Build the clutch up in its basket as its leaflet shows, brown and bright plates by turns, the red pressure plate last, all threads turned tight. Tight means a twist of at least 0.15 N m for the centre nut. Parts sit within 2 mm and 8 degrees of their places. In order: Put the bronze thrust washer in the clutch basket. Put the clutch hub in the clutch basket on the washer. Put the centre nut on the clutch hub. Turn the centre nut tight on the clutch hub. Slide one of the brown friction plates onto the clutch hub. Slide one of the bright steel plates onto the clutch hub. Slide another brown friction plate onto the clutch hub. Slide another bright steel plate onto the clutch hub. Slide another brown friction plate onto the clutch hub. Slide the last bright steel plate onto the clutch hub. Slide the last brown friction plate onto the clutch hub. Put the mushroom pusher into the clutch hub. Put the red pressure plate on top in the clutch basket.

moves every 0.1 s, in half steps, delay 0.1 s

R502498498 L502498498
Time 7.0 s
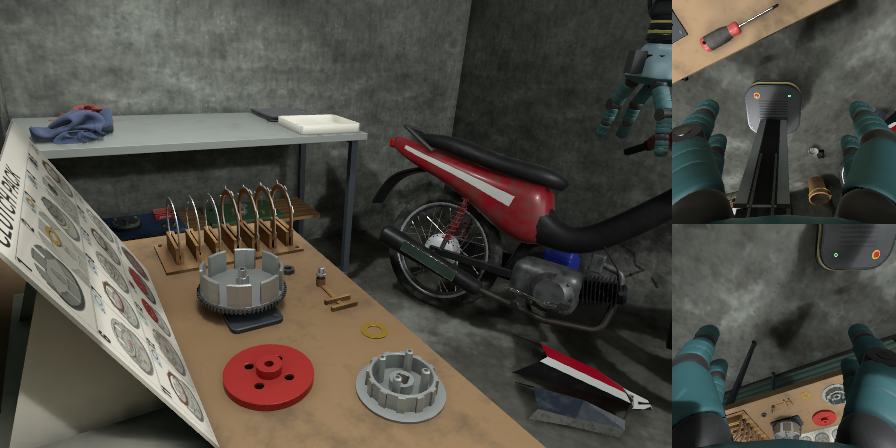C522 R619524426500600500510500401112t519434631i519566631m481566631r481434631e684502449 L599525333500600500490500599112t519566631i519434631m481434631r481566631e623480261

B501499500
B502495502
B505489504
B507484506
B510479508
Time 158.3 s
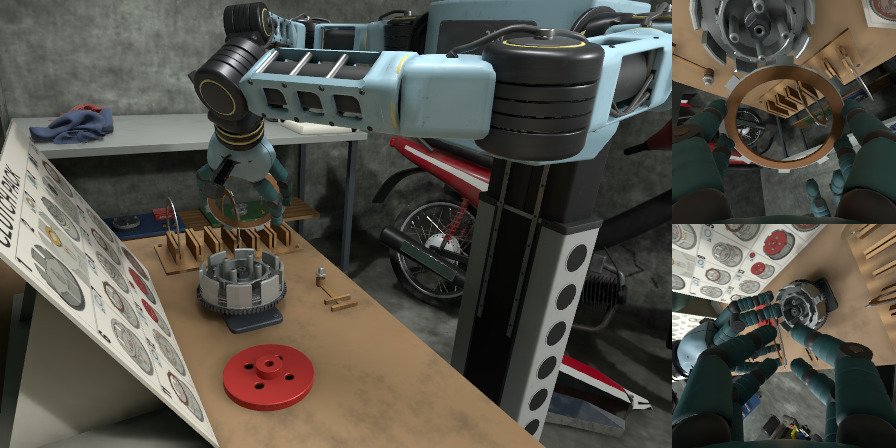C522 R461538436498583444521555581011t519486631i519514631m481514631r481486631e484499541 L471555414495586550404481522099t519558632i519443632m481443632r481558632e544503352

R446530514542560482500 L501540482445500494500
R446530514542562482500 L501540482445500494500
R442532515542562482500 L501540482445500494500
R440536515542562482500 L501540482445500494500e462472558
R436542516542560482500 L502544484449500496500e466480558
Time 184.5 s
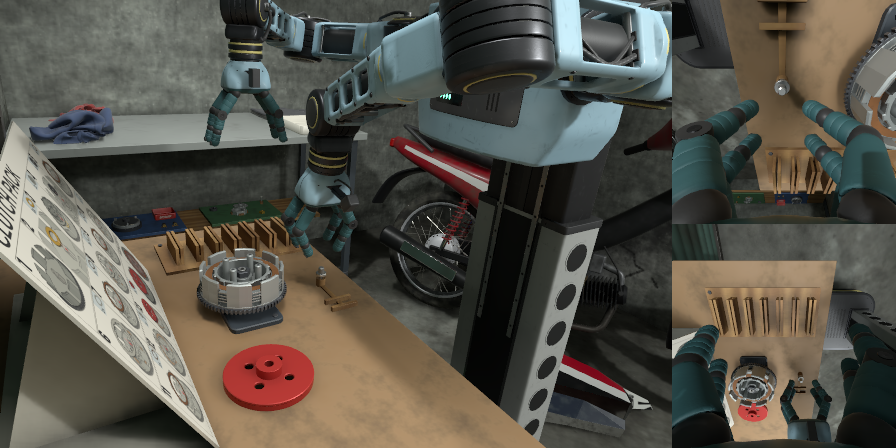C522 R462541469500600499587500550112t519434631i519566631m481566631r481434631e485498542 L499578430493599513413500451031t519522631i519475632m481475632r481523632e538494361

Li500507500m500506500r500494500
Li500503499m500503499r500496499
Lt500493498i500509497m500509497r500489497
Lt500499500i500501500m500502500r500498500
L502506498
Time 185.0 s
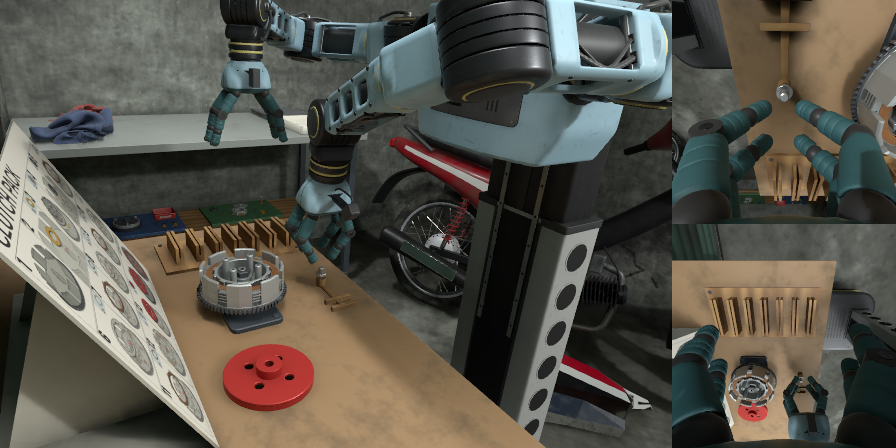C522 R463540469500600499587500550112t519434631i519566631m481566631r481434631e485498542 L499579430492599513413500451016t519516630i519484630m481484630r481515630e538495361

L502518498
L502528498i500499500m500499500
L504534499
L504528499
L504518499
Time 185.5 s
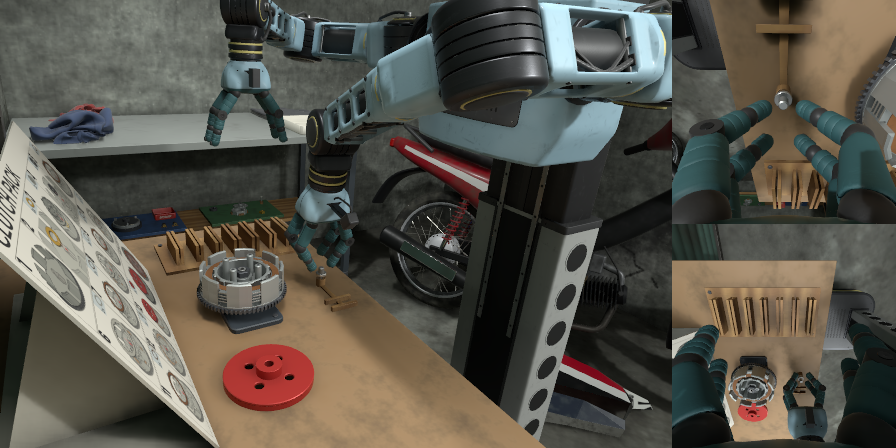C522 R463540469500600499587500550112t519434631i519566631m481566631r481434631e485498542 L499584430493599513413500451020t519518631i519482631m481482631r481518631e537497362

hold
hold
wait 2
Lt500495500i500505500m500505500r500494500
hold
Lt500495500i500505500m500505500r500494500
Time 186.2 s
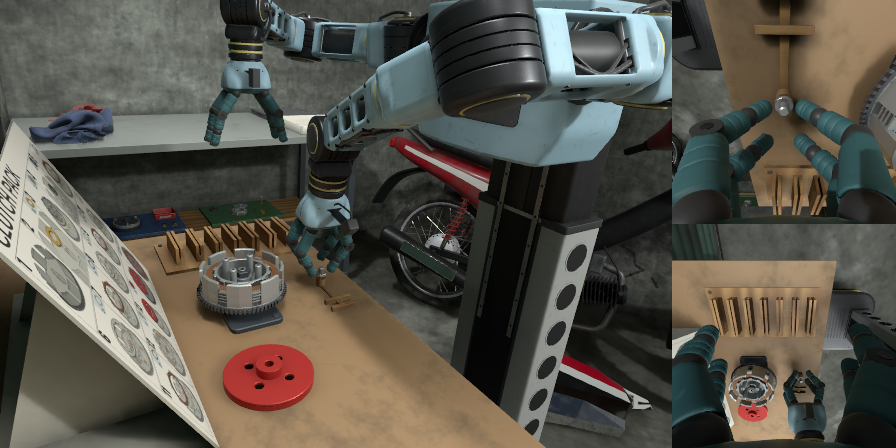C522 R463540469500600499587500550112t519434631i519566631m481566631r481434631e485498542 L499585430492599513413500451016t519516631i519484631m481484631r481516631e537498362

Lt500495500i500505500m500505500r500494500
Lt500495500i500505500m500505500r500494500
Lt500499500i500501500m500505500r500494500
Li500499500m500505500r500495500
Lt500501499m500505500
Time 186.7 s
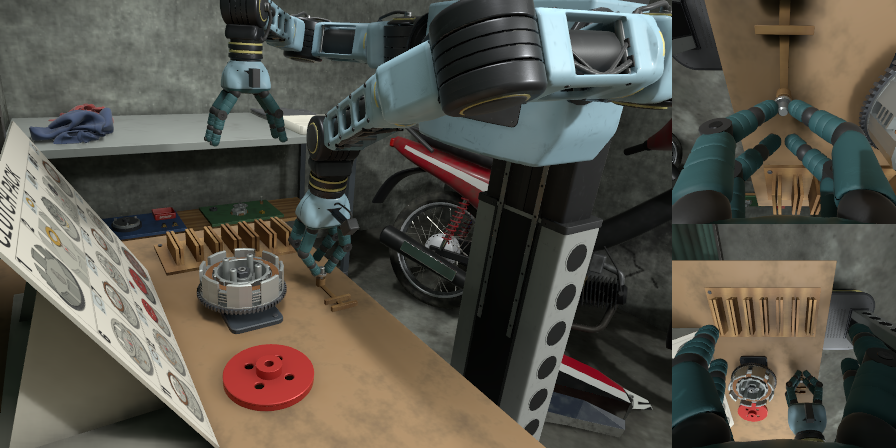C522 R463540469500600499587500550112t519434631i519566631m481566631r481434631e485498542 L499585430492599513413500451008t519511632i519487632m481491631r481507631e537498362

Lt500497499i500504499m500501499r500498499
Lt500494498i500509497m500506497r500493496
Lt500493498i500510496m500507496r500491495
Li500510496m500508496r500491496
Lt500493498i500511496m500509496r500491496
L502500500i500510496m500508496
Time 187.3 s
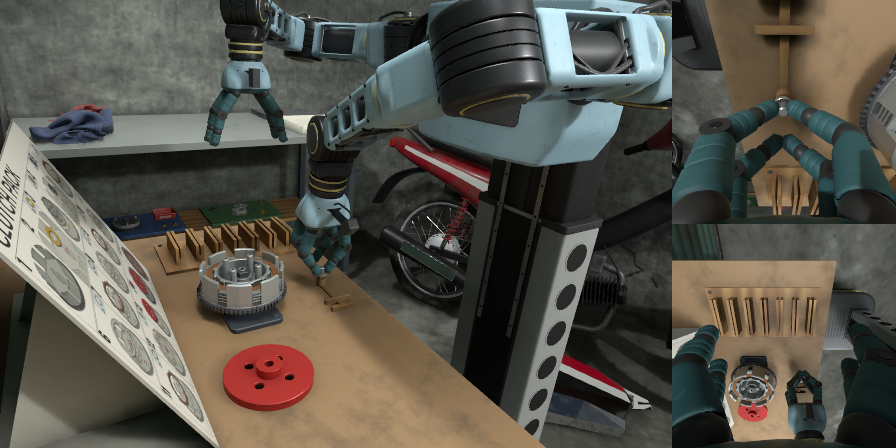C522 R463540469500600499587500550112t519434631i519566631m481566631r481434631e485498542 L499585430492599513413500451005t519510631i519488631m481493630r481505631e537498362

Lt500496499i500507498m500505498r500495498
Lt500497499i500506498m500503499r500496498
hold
Lt500496498i500507497m500505498r500494497
Lt500495498i500508497m500506497r500493497
Li500509496m500508496r500492496
Lt500497499i500506498m500504498r500496498
L502496500t500496498i500507497m500505498r500494497
L502486500t500497499i500505498m500504499r500496498
L502478500
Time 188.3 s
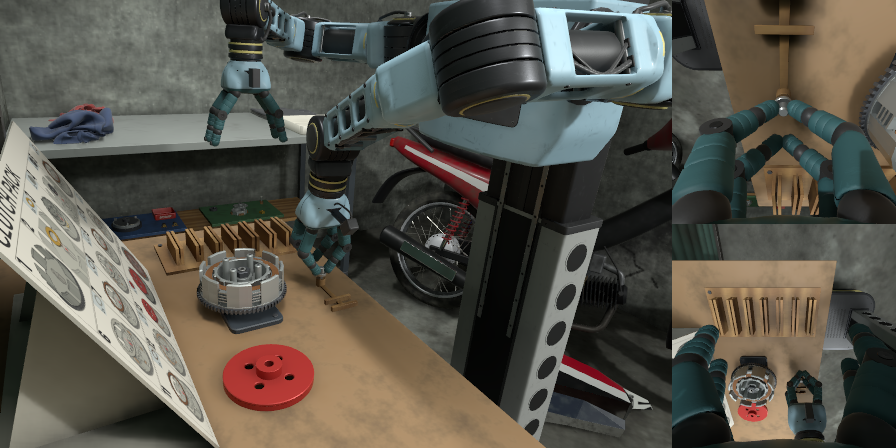C522 R463540469500600499587500550112t519434631i519566631m481566631r481434631e485498542 L499585430492599513413500451006t519510631i519488631m481492630r481505631e537498362

L502470500
L504460499m500504498
L504444497
L499428496
L493414493t500496498i500506498m500505498r500495498
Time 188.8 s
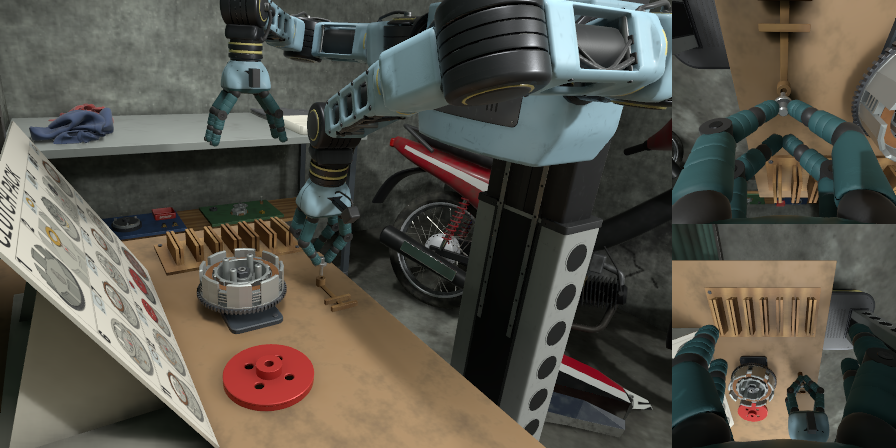C522 R463540469500600499587500550112t519434631i519566631m481566631r481434631e485498542 L499576430492599513413500451006t519510631i519488631m481492631r481505631e538493360

L475420483t500495498i500507497r500494497
L449438467i500509497m500507497r500493497
L424462451502502500500t500494498i500510496m500508497r500491496
L408482441t500496499i500506498m500504498r500495498
L399492436
